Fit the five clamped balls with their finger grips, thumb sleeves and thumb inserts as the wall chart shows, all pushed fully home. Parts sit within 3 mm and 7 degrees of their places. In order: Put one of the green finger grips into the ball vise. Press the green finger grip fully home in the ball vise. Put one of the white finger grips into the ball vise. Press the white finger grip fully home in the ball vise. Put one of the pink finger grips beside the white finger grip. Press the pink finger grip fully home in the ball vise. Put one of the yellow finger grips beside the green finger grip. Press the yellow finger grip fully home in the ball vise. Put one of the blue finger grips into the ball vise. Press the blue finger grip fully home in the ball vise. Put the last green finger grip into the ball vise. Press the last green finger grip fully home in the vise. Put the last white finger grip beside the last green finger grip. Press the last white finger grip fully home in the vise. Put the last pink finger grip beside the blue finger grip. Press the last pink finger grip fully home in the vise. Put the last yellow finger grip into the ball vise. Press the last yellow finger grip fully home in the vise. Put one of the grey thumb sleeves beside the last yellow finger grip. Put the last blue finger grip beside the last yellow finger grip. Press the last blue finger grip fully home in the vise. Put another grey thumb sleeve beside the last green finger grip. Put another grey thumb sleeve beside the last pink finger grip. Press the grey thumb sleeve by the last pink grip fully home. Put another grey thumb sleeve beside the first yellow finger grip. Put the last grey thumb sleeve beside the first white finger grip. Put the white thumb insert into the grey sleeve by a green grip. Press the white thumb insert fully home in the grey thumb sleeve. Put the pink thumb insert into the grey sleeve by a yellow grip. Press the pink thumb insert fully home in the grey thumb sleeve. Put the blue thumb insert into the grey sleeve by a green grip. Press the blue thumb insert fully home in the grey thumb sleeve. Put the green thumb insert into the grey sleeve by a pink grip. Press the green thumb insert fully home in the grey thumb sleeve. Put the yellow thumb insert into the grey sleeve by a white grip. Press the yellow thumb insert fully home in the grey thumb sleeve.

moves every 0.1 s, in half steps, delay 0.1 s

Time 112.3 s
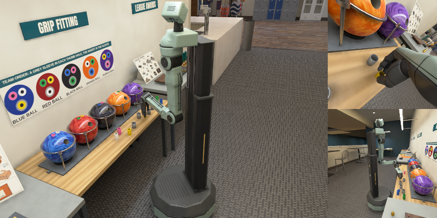C529 R444765716500600500484500599016t519539649i531573651m508574649r487549574e509719620

R468432565497500501500t502512496i499493497m500495498r500501497
R466434568497500501500r500501497
R466434568497500501500t502512497r500501497
R466434568497502501500
R465436567497500501500
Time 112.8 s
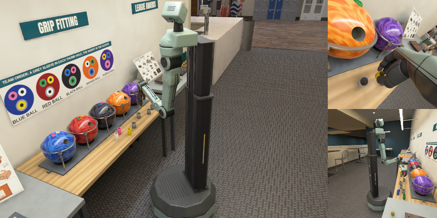C529 R436746734499600497484503599015t519539649i531573650m509574649r487550569e495718639

R465436570497500501500r500502499
R467436571497500501500
R465438570497500503500
R465440570
R466442574499500502500t503513496i498492498
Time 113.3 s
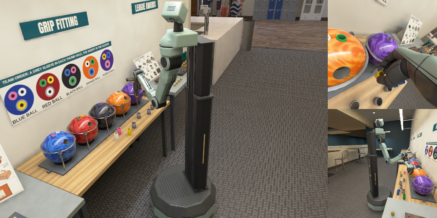C529 R426729753497600493484506599015t519539649i531573650m509574649r487552568e480709661

R467444577497500501500m499495498
R466448579497500501500
R465454581499500502500
R467458582501500503500
R469464582500500504500
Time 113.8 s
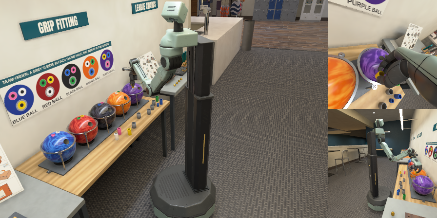C529 R416715775497599490484509598015t520539649i531573650m508574649r487552568e469692683

R469474581
R475488563499502502500
R482502544
R491508524
R497506505504500502500
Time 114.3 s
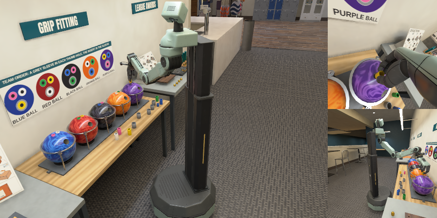C529 R409711793495599487484512598015t520539649i531573650m508574649r487552568e463673698

R501504498
hold
hold
hold
hold
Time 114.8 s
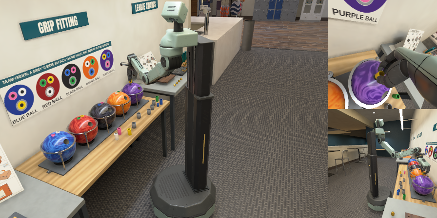C529 R409711793495599489484510598015t520539649i531573650m508574649r487552568e463674698

hold
R502502501
hold
R500500500t502512497i499490497m500496499
hold
hold
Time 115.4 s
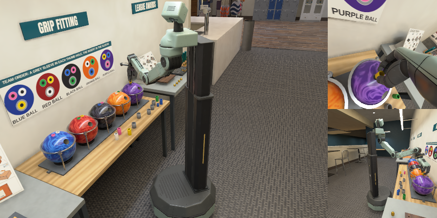C529 R409712793495599489484510598015t520539649i531573650m508574649r487552568e463674698

R501504498500500504500
R503508499502500510500
R503512497502502510500
R503510499501502507500
R501510503
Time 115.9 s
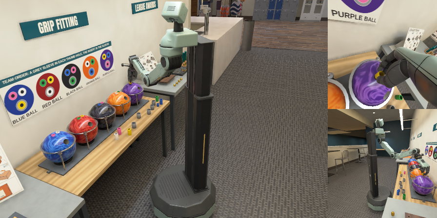C529 R409714793488599490484508598015t519539649i531572650m508573649r487552568e465677697

R501510503
R500510500
R501510498
R500506500502500501500
R502500501
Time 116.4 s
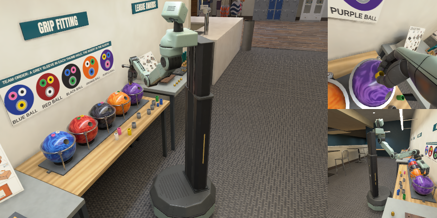C529 R409716793488599490484508598015t519538649i531572650m508573649r487552568e466678696

hold
hold
hold
R497502497511500494500t502511497i498493498m500497499
R495506491523500489500t501504499i499497499m500499499
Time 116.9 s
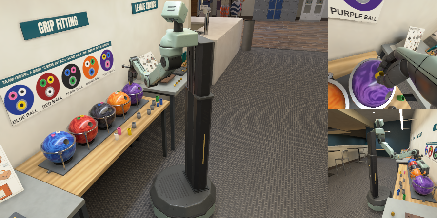C529 R410716793488599492485506599015t520538649i531572650m508573649r487552568e466678696

R497510492517500492500t499500500i500501500m500501500
R499510497t500499500m500501500
Ri500501500m500501500
R498502499t500499500m500501500
Rt500498500i500503500m500504501
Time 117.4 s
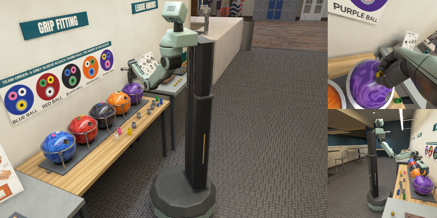C529 R409718793493600501485498599019t520536649i531574650m508574649r487552568e465683691

R499500497t500496500i500504500m500506501
R500496500t500497500i500503500m500506501
R499494502m500505501
R499494513t500500499i500501500m500501500r500499502
R496498522t500501500m500498500r500497507
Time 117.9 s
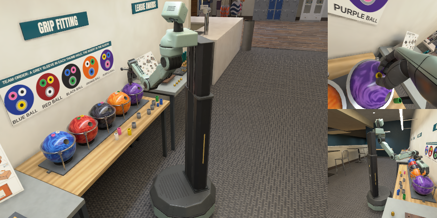C529 R409717793493600501485498599027t520533649i531578650m508580650r487552568e465683691

R499504517t500501500r500497508
R500510504r500498508
R500510500
R501510498501500498500t500501500
hold
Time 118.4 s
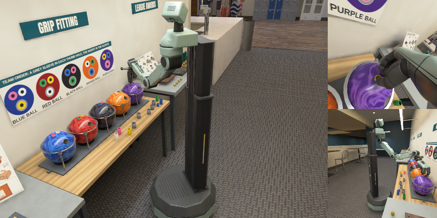C529 R409718796493600501484498599025t520534649i531578650m508578650r487549578e464680694

R502508501
R504506500t500499500i499501500m500501500
R521498498t499495500i499505500m500505500r500500501
R543488498t499490500i500508500m500508500
R570490497503502499500t499487500i500510500m500510500
